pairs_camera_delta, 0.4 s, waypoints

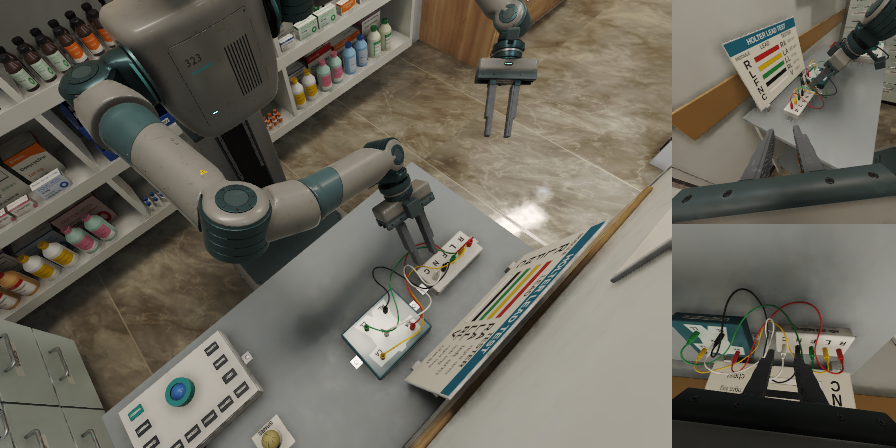R 208 70 834, 43 80 41, 81 -54 21, 36. L 393 -224 864, -9 99 11, -98 -10 19, 34. Base. Camera 874, -11 -50 -86

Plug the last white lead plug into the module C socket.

R: position x=-53 y=-77 z=-29 rotation rx=+0.1 ry=-0.3 rz=+0.3 grip=+15 | L: position x=+0 y=+0 z=+0 rotation rx=+0.1 ry=+0.4 rz=-0.1 | base forward=+0 left=+0 turn_left=+0.0
